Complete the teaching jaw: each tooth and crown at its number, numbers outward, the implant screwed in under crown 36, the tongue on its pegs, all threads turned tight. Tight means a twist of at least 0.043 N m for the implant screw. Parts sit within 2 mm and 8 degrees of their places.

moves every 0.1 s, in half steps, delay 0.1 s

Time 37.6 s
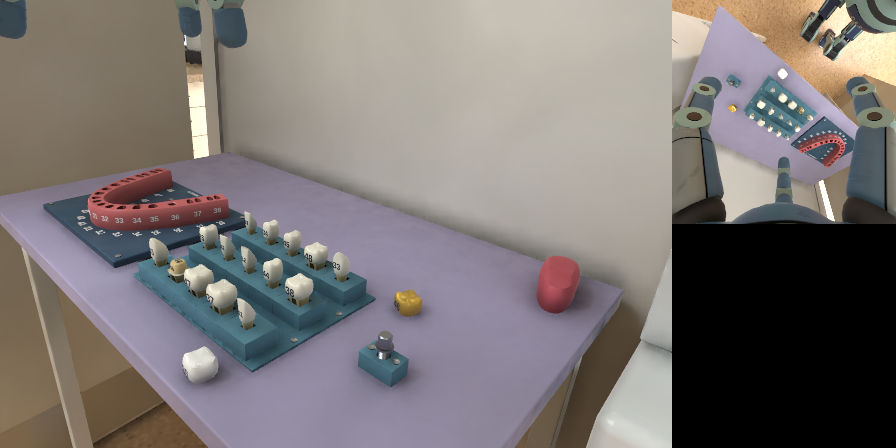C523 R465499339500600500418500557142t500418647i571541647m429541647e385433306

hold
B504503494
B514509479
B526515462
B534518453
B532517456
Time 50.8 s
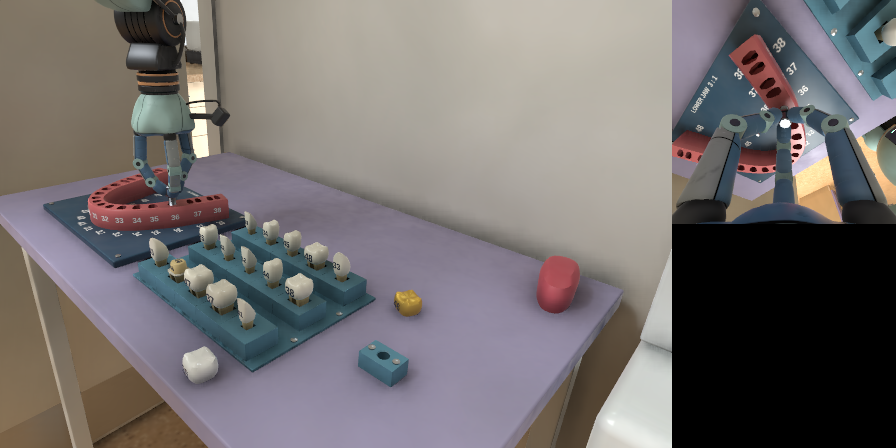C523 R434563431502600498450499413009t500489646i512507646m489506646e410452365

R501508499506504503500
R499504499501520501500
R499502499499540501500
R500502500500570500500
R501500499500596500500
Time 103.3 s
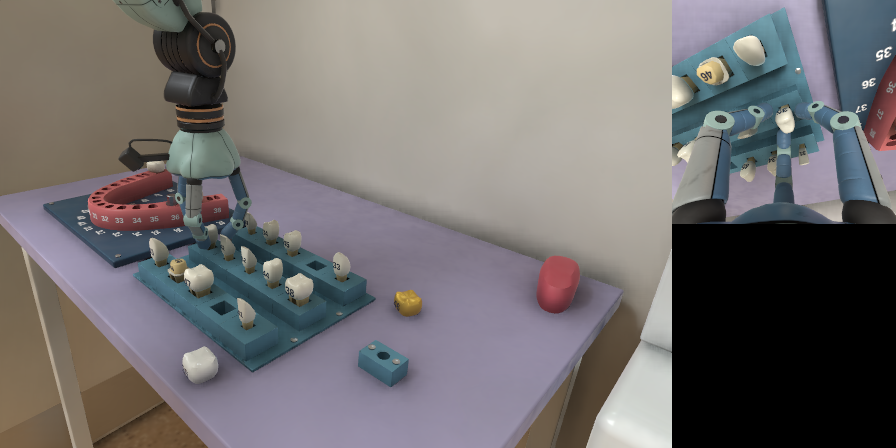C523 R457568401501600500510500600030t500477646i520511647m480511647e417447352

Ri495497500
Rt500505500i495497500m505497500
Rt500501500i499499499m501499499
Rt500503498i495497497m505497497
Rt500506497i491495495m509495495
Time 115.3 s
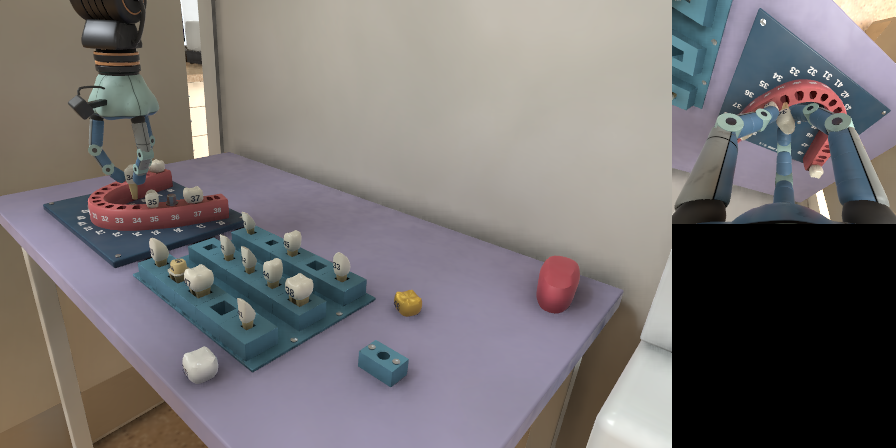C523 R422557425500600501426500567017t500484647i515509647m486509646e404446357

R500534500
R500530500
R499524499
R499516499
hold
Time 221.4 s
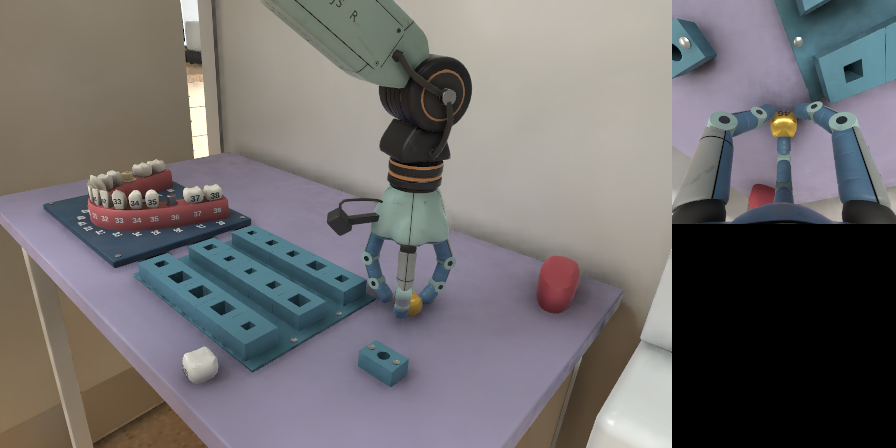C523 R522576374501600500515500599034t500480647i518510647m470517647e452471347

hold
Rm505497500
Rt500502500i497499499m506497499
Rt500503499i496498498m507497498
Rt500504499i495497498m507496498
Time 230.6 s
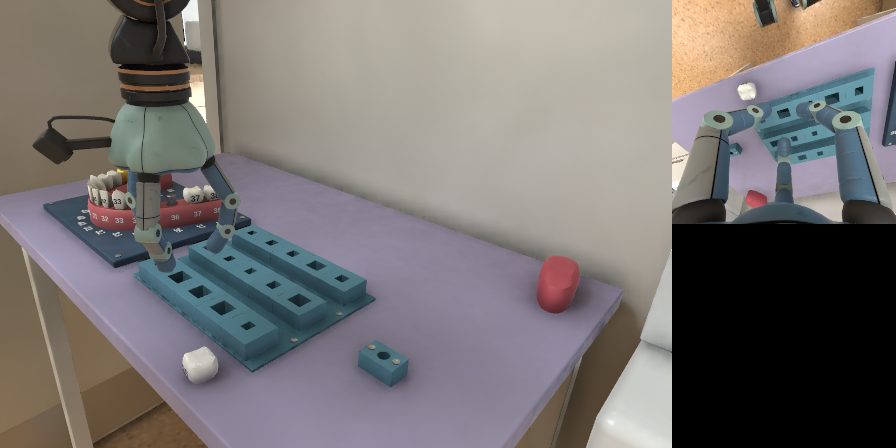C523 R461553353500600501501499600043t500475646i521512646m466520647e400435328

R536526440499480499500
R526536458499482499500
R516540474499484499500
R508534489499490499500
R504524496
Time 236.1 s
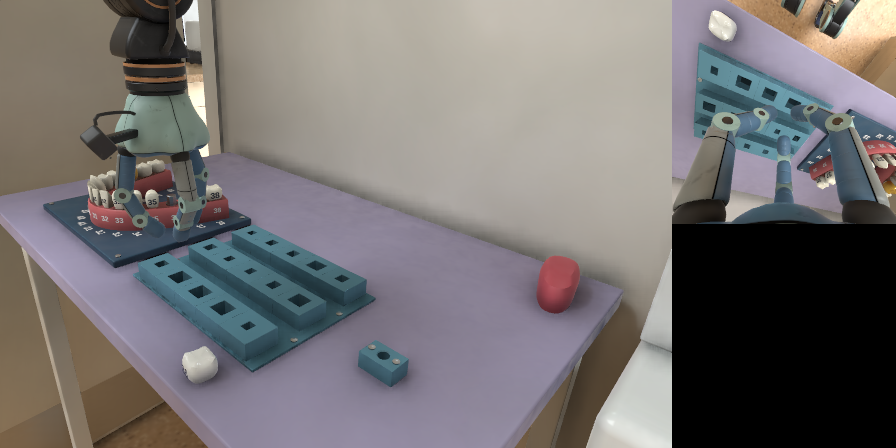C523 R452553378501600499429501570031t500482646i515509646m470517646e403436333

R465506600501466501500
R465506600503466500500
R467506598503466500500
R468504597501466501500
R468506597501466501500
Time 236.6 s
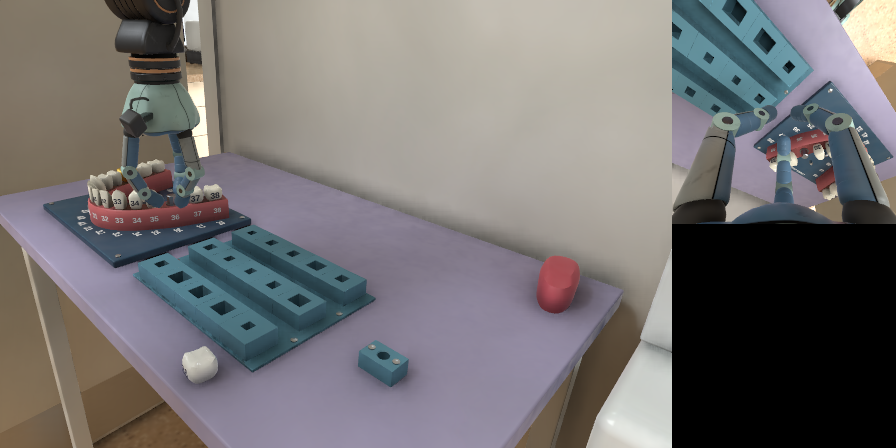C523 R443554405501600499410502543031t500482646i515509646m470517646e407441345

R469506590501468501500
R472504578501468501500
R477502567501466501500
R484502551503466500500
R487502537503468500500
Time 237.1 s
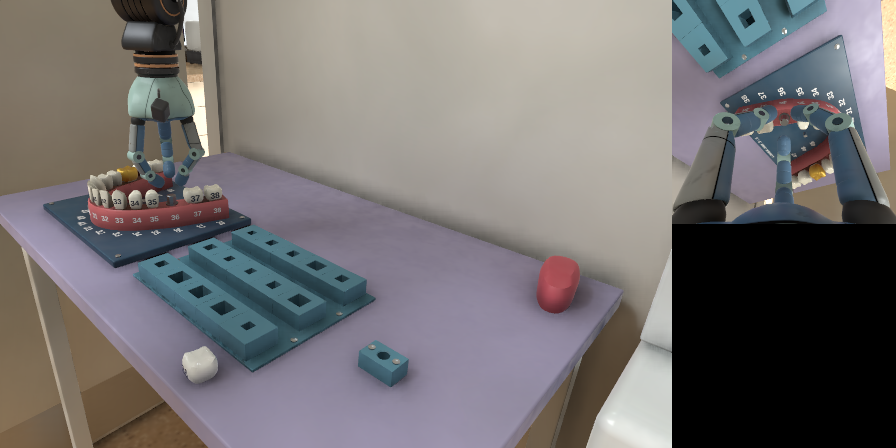C523 R436555425501600500401501513031t500482646i515509646m470517646e408447357

R492502520501480501500
hold
hold
hold
hold
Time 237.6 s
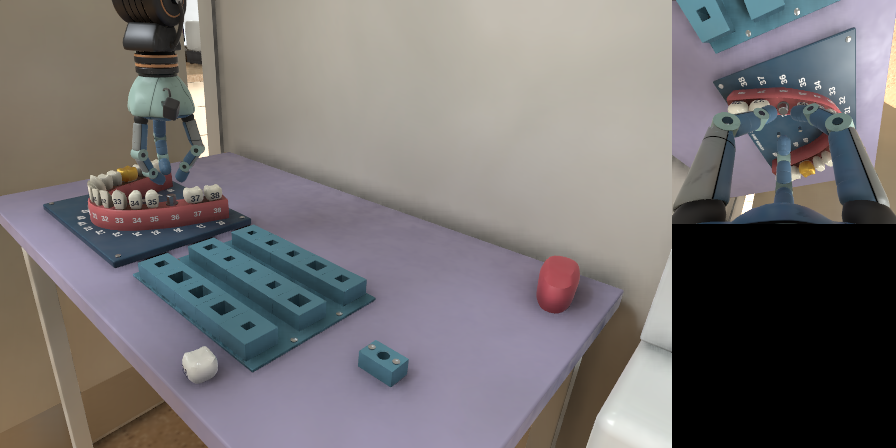C523 R435555428500600500400500504031t500482646i515509646m470517646e408448359

Rt500495500i503502500m498502501
Rm499501501
Rt500494500i503502500
Ri504502500
Ri504502500
hold
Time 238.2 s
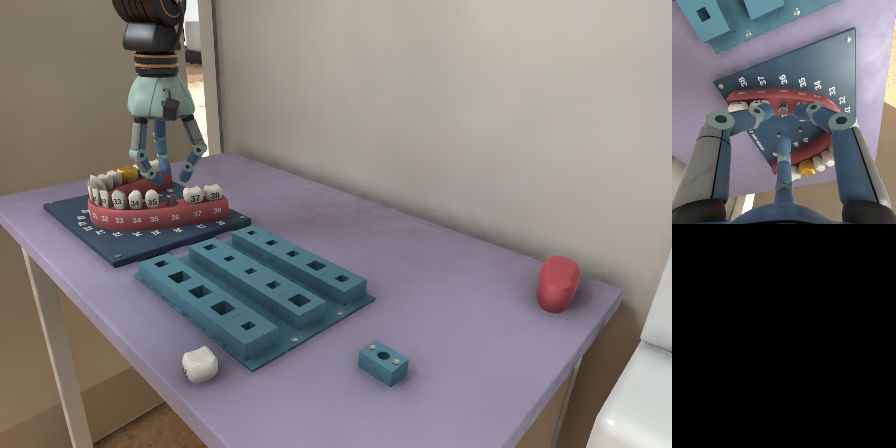C523 R435555428500600500400500505039t500476646i519511646m469518647e408448359

hold
hold
hold
R505500486500516500500
R512500470500532500500
R518498456500536500500
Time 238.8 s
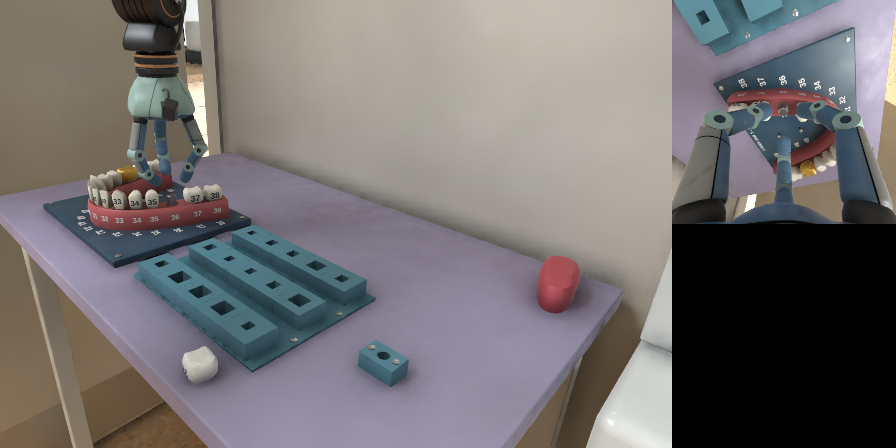C523 R436555426501600500401500513041t500476646i521512646m469518647e408447357

R520500444500536500500
R527500429500538500500
R531498419500536500500
R534498410500536500500
R535500403499536499500
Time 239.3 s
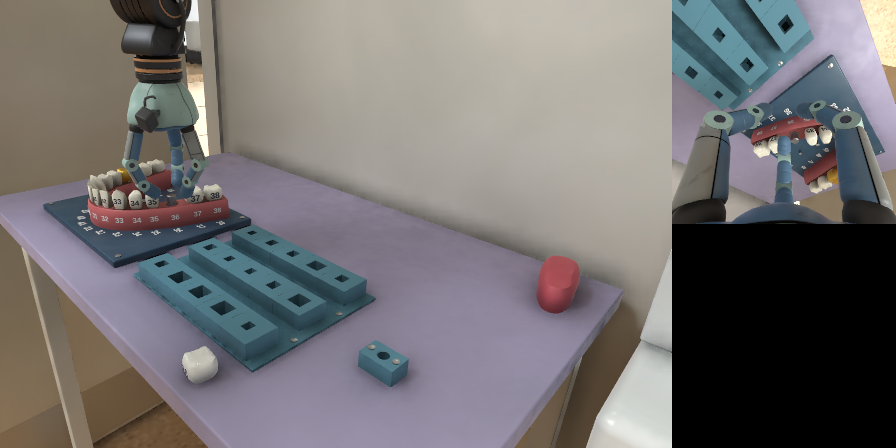C523 R443555408500600501411500546041t500476646i521512646m469518647e408441345

R538500400497538500500
R539500402497538500500
R538500403499536499500
R538498403499536499500
R538498403499536501500
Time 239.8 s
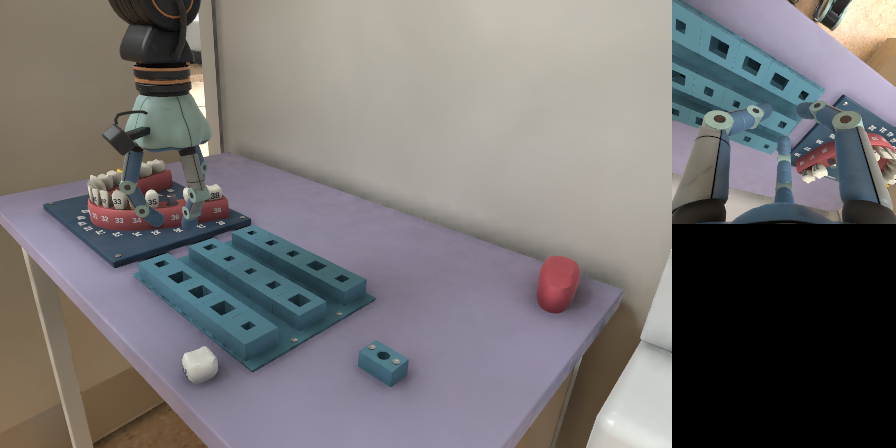C523 R453555381501600501433500574041t500476646i521512646m469518647e404437334

R538500403499536501500
R539500402497536500500
R538502406497536500500
R535508414499538499500
R528516427499536499500
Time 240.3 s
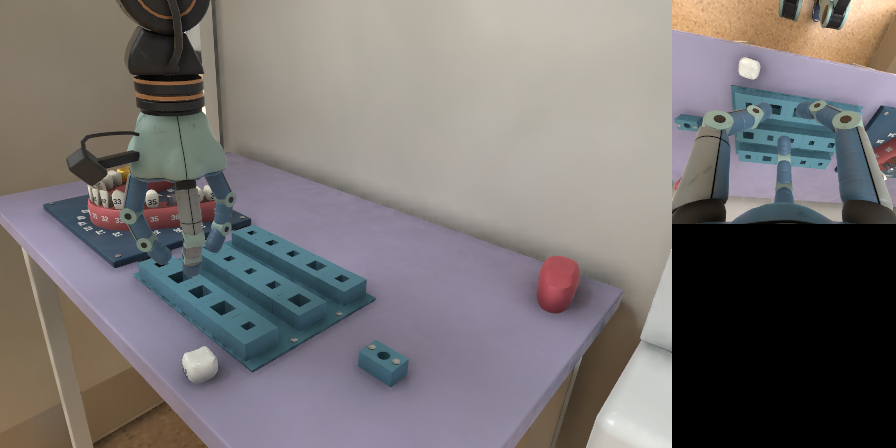C523 R463555355500600501462499592041t500476646i521512646m469518647e404436329

R522526446497532500500
R515532464497528500500
R510532481499518499500
R503524491499506499500
R500512497
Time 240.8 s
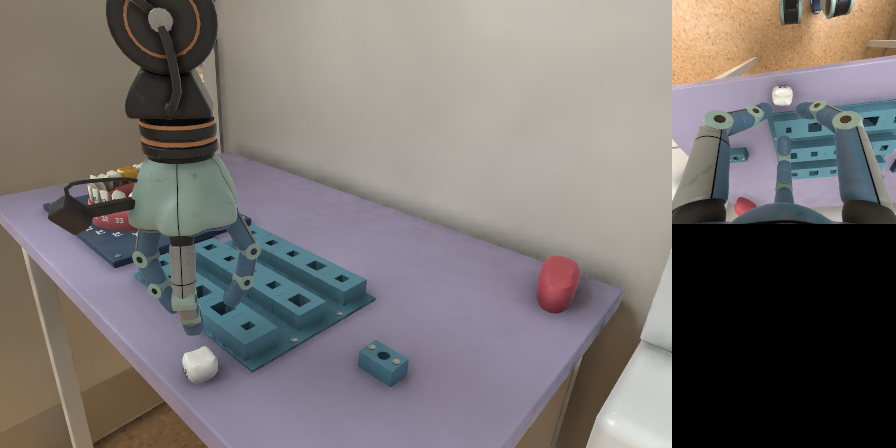C523 R468563344500600501485499599041t500476646i521512646m469518647e410437330

hold
hold
hold
hold
R496512496
R490522493
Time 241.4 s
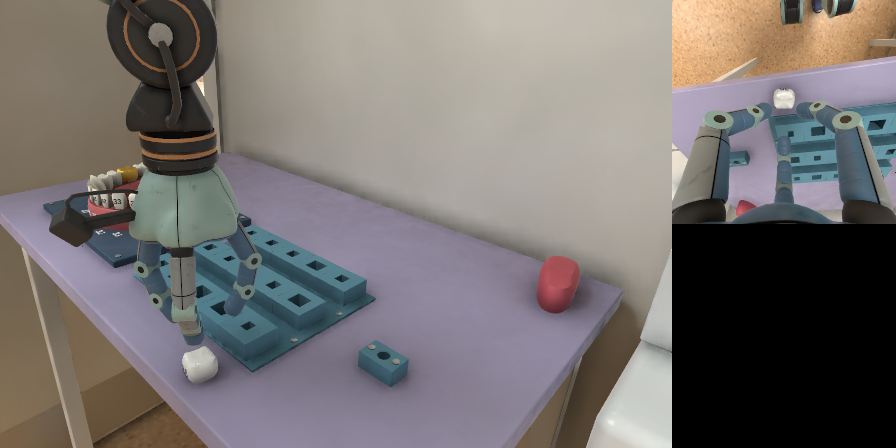C523 R467564344501600500485500599041t500476646i521512646m469518647e411438330

R487530490
R489534492500502500500
R493532496
R496528499
R499522499
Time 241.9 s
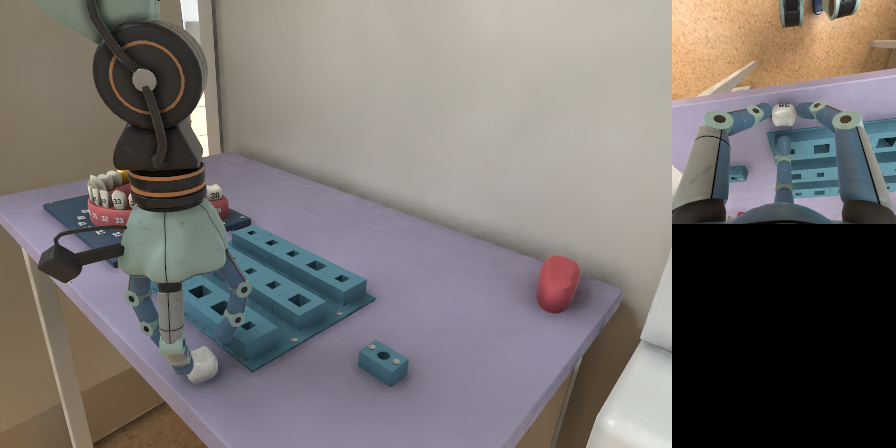C523 R465572342500600500486500599041t500476646i521512646m469518647e416440332

R500516500
R500508500
R499502499
R497500497m500499500
R496500496
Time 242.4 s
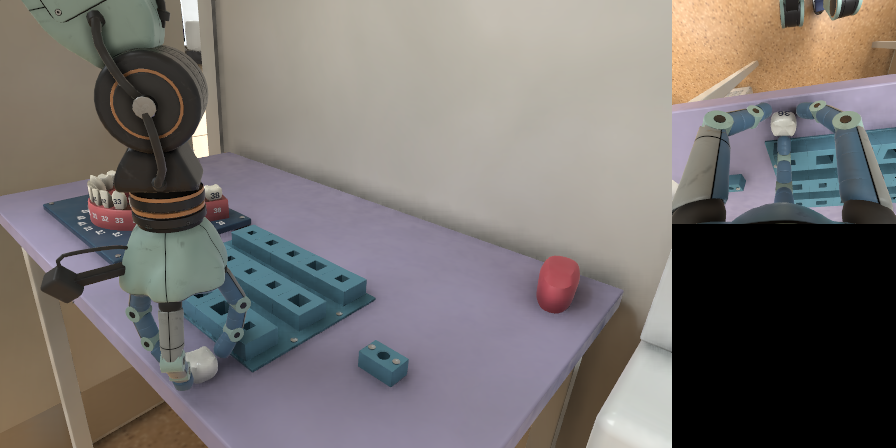C523 R464575342500600500486500599041t500476646i521512646m469518647e417440332

R494500494
R493500496
hold
hold
R501504501
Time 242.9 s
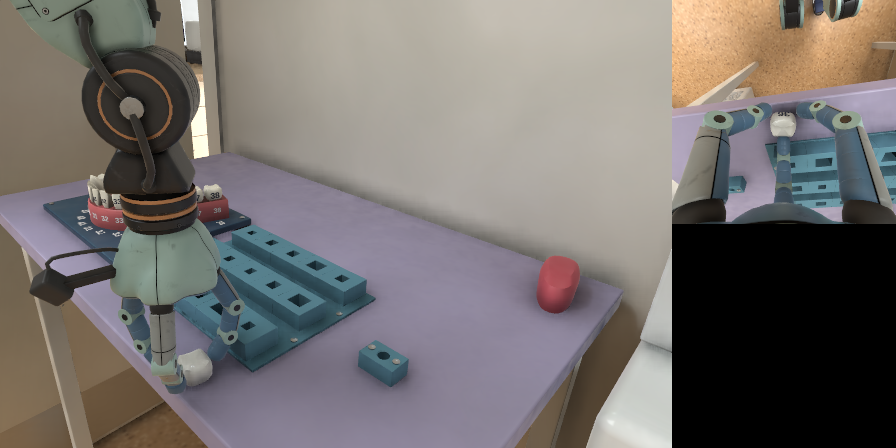C523 R463575341501600500486500599041t500476646i521512646m469517647e416440332

R504506501
R503506503m500501500
R501506501
hold
hold
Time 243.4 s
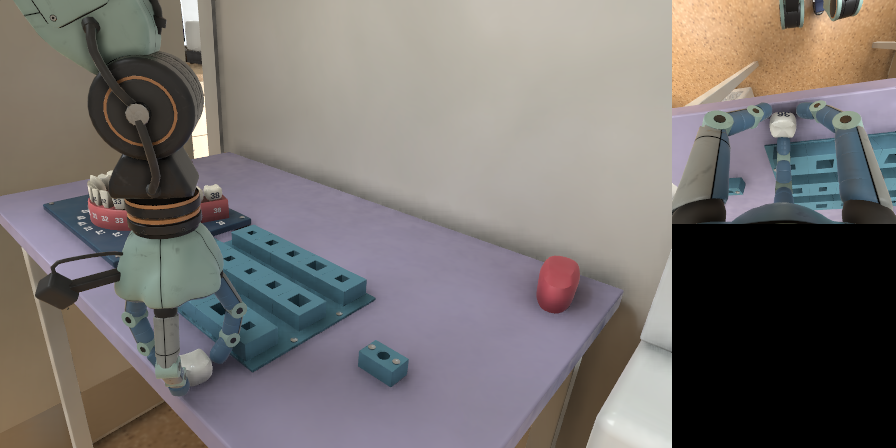C523 R464576341501600500486500599040t500476646i521512646m469517647e418441332

R500502500m499502500
hold
Rt500505501i497498501m501501500
Rm503498501
Rt500505500
Rt500504499i496498499m503498501
Ri496498499m505497499
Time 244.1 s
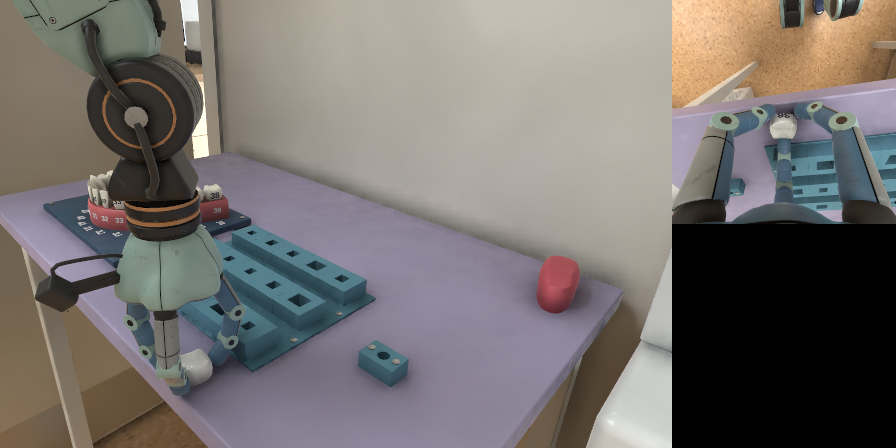C523 R464577341501600500486500599033t500481647i519511647m472516647e418441332

Rm504498499
Rt500502500m506496498
Rt500503500m506495498
Rt500504500i498499500
Rt500505499i496498500m506494498
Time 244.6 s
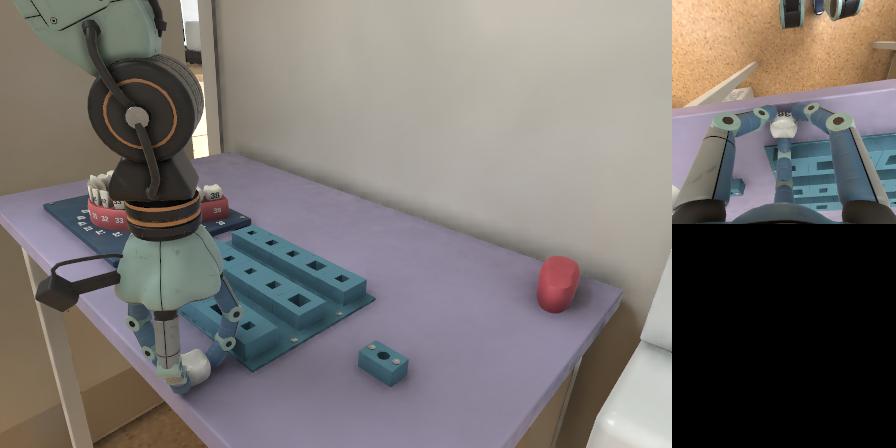C523 R464577341500600500486500599029t500482647i516509647m474515647e418441332

Rt500505498
Rt500505497i495498499
hold
R500498500
R500486500
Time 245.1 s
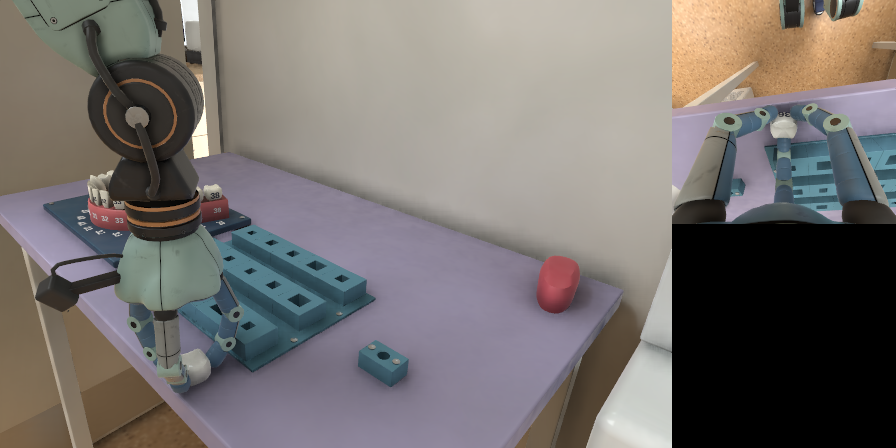C523 R464577341500600500486500599027t500483647i515508648m474515647e418441332

R500470500500498500500
R499454501500490500500
R499442504500480500500
R495430517500472500500
R489428531500468500500
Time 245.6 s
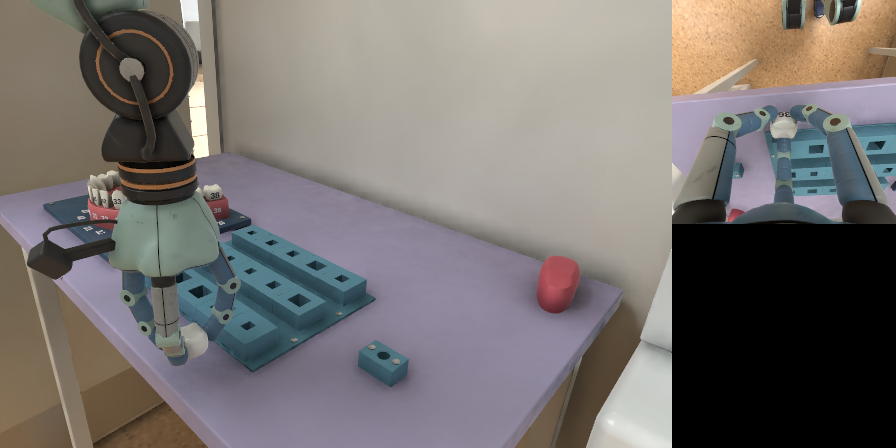C523 R463565342501600500475500597027t500483647i515508648m474515647e406436329

R483440550500468500500
R477458570499466501500
R473478585499466501500
R471494594501466501500
R467502598501466501500
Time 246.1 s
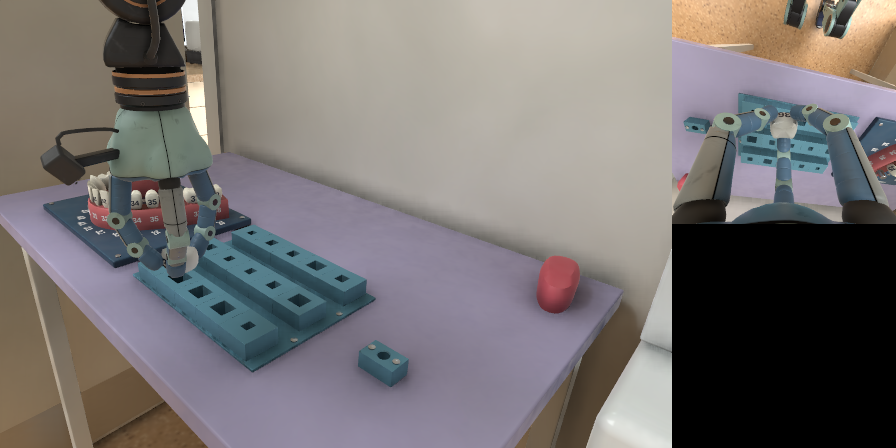C523 R458553359501600499447501585027t500483647i515508648m474515647e400435328

R467504601501466501500
R468506600501466501500
R468506600501466501500
R468504600501468501500
R467504598503468500500
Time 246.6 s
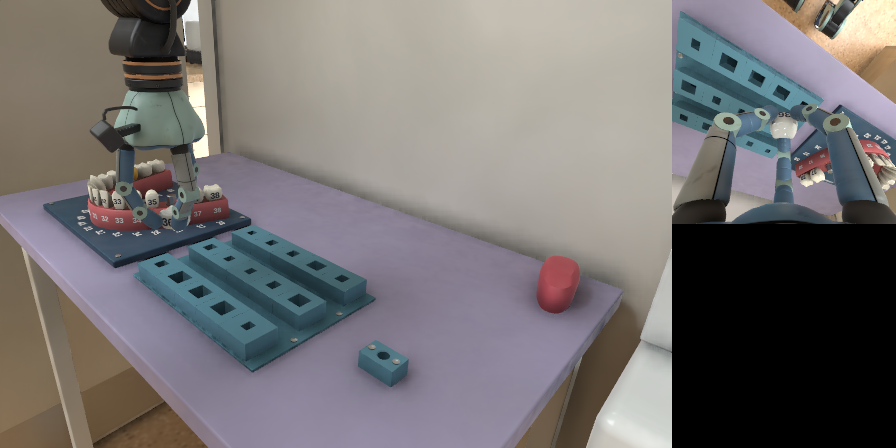C523 R449554386501600499422502563027t500483647i515508648m474515647e405438337

R467506601504466501500
R468506600501466501500
R468506597501466501500
R471506591501466501500
R473504583501464501500
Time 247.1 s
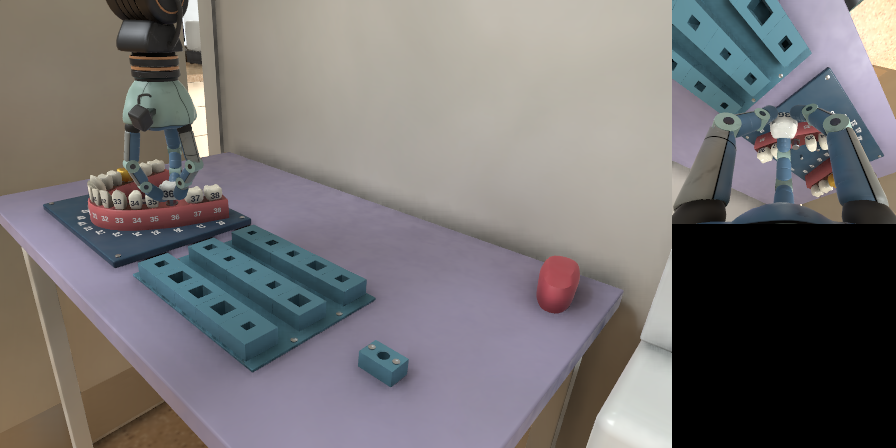C523 R440554412501600499407501536027t500483647i515508648m474515647e408444351

R477504570503466500500
R484502551503468500500
R488502536501468501500
R493502521501480501500
hold
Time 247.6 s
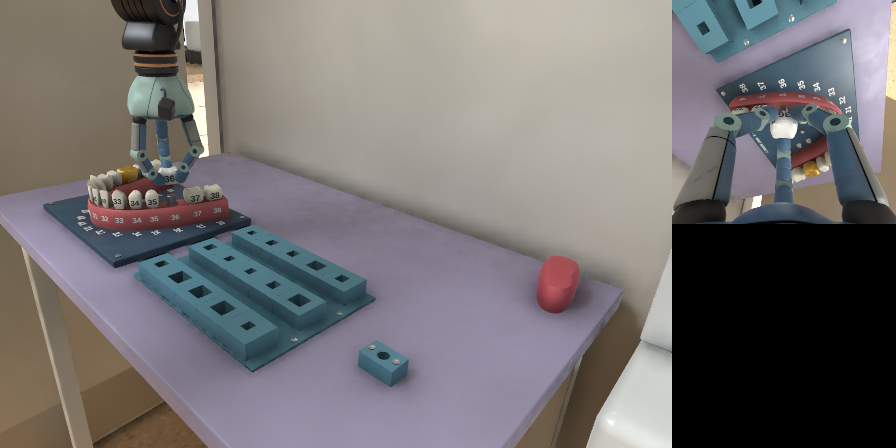C523 R435555428501600500400501505027t500483647i515508648m474515647e408448359

hold
hold
hold
R500506500500496500500
R500514500500494500500
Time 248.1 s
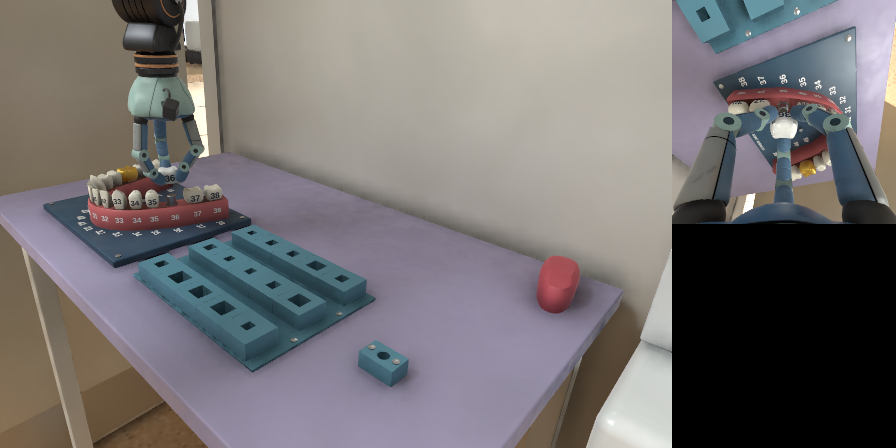C523 R435556428500600500400500504027t500483647i515508648m474515647e409448359

R500518500500494500500
R501518501500494500500
R501516501
R500516500
R500518500
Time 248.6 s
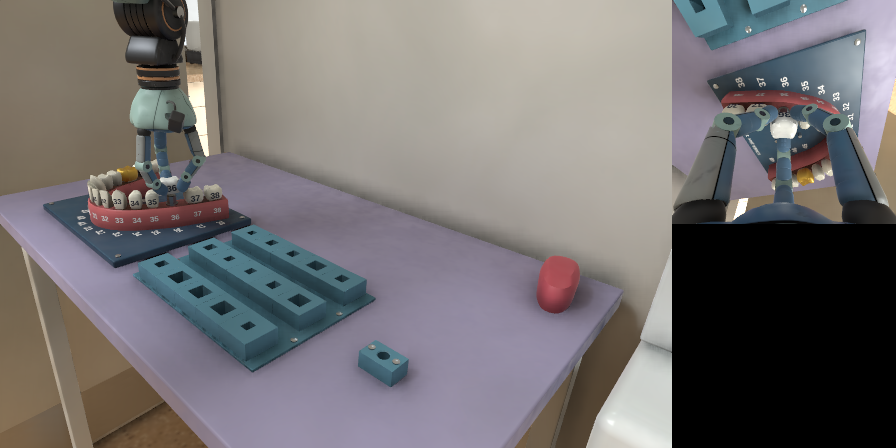C523 R435560428500600500400500500027t500483647i515508648m474515647e409450361

R500518500
R500516500
R499512499
R500508500
R500502500
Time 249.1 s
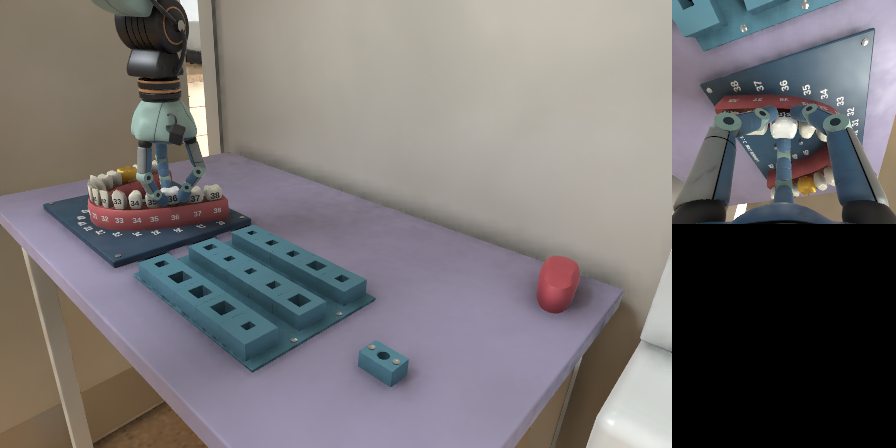C523 R435564428500600500400500500027t500483647i515508648m473515647e410451363

hold
hold
Rt500496499i503502500m495503500
hold
hold
Rt500494500i503502500m495503500
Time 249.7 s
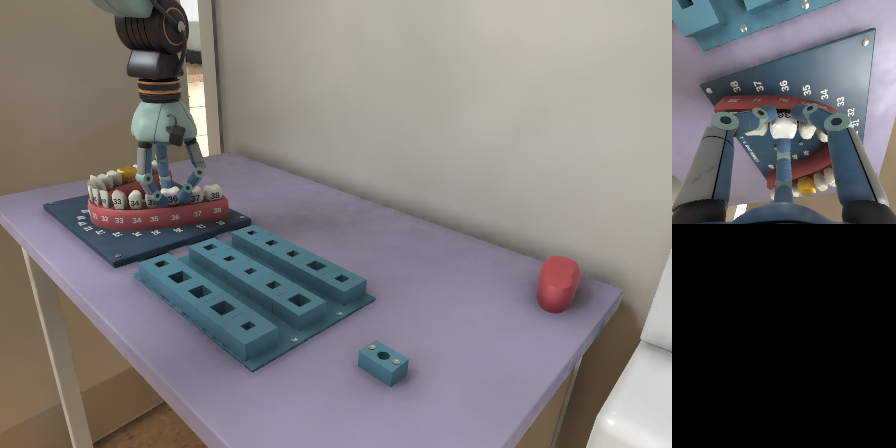C523 R435564428500600500400500500033t500480646i517510647m470517647e410451363

Rt500495501i503502500
Rt500497501
Ri503501500
Ri502501499
hold
hold
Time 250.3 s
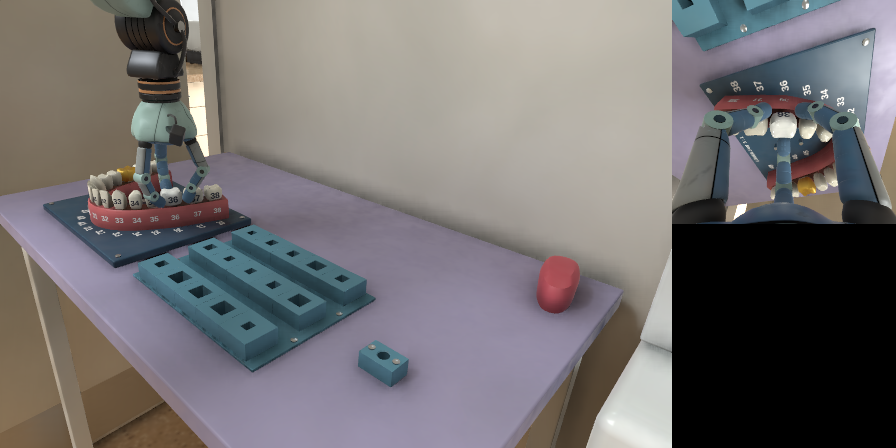C523 R435564428500600500400500500043t500475647i521512647m466519647e410451363

hold
R500486500
R500470500
R500458500
R500454500
R500458500
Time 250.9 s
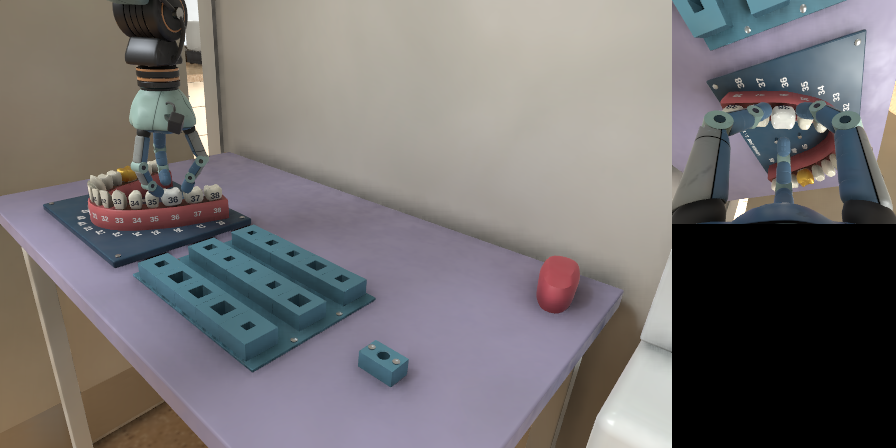C523 R435557428500600501400500500043t500475647i521512646m466519647e409448359

R500470500
R500482500
hold
hold
hold
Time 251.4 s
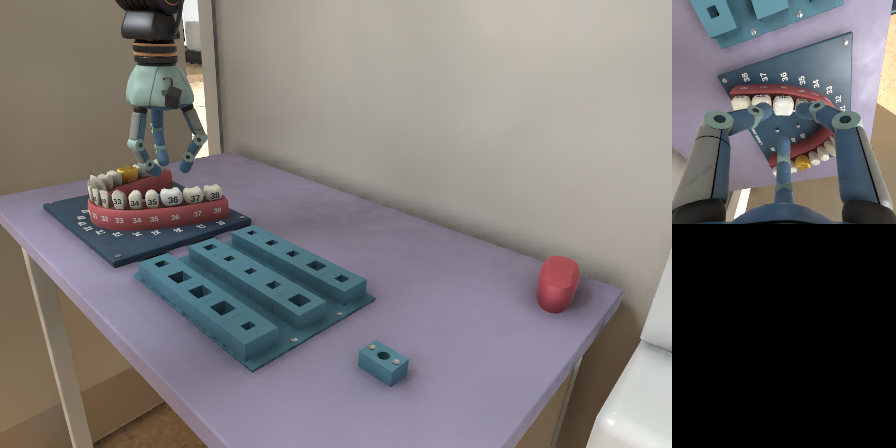C523 R435551428500600500400500500043t500475647i521512646m466519647e408447357

B500498500
B502492500
B505485500
B508478500
B510472499
B511469499
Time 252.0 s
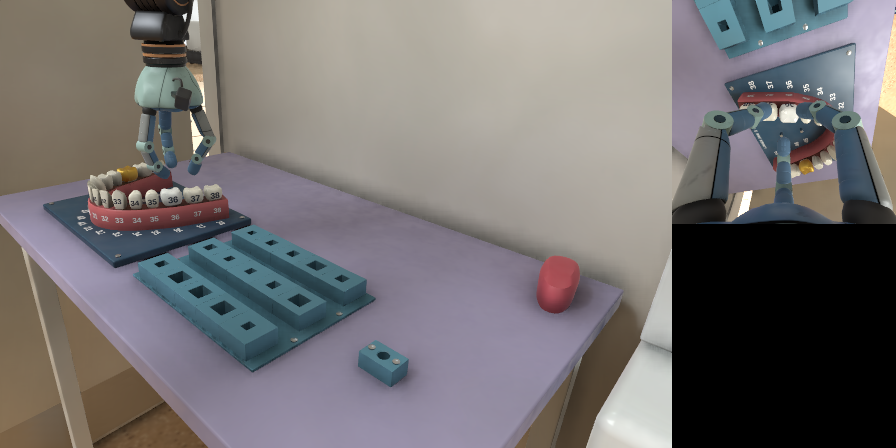C523 R442552425501600500400501500043t500475647i521512646m466519647e416447354

B511468499
B510470499
B509475499
B507481500
B505488500
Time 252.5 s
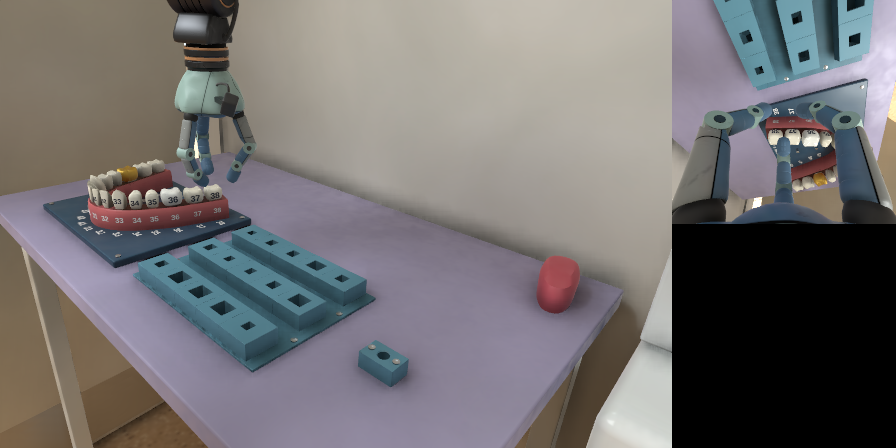C523 R458551418500600500400500500043t500475647i521512646m466519647e431447347

hold
B500499500
hold
R500500500 B500498500
B501497500
